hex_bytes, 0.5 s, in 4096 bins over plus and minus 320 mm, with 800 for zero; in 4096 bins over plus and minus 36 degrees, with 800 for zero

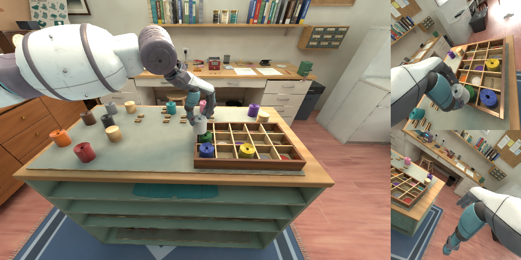R 579 94 209, 0 100 0, 7 0 100, 119, tips 21 -14 152, 30 130 154, 6 130 155. L 18 279 439, 2 100 0, -76 2 -65, 46, tips 22 -23 153, 30 -89 155, 6 -90 154. Base. Head 4 38. Camera 430, 0 61 79, 100 0 0

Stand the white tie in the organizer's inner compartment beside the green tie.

80080080080080080000080080080080080080080080080097B6928707EE7E97A6BB7800800800800800800800800800800800800800800
